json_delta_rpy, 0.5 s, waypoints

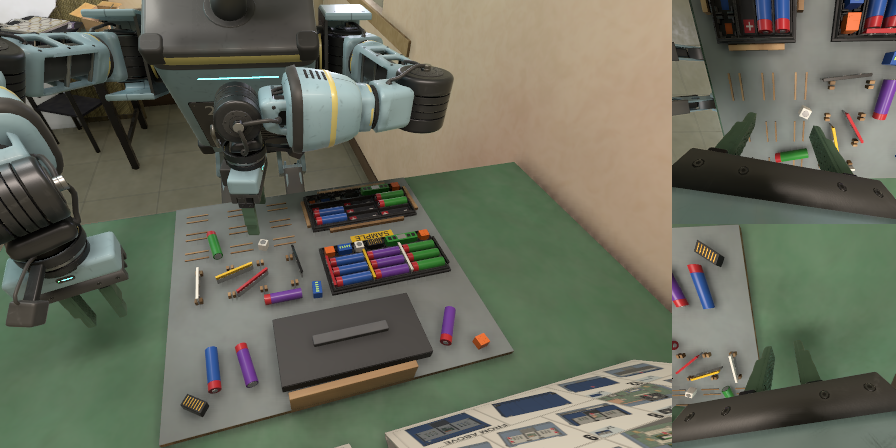R 655 -181 95, 0 0 -100, 30 -95 0, 28. L 450 24 72, 0 1 -100, 99 -13 0, 75. Base. Camera 964 91 546, -70 12 -71, 14 99 3

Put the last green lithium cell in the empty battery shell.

{"right": {"position": {"x": 0.3, "y": 0.3, "z": 1.3}, "rotation": {"roll": 0.0, "pitch": -0.1, "yaw": 0.0}}, "left": {"position": {"x": 24.5, "y": -88.3, "z": -13.5}, "rotation": {"roll": -0.3, "pitch": -0.7, "yaw": 23.9}}, "base": {"forward": 0.0, "left": 0.1, "turn_left": 0.0}}
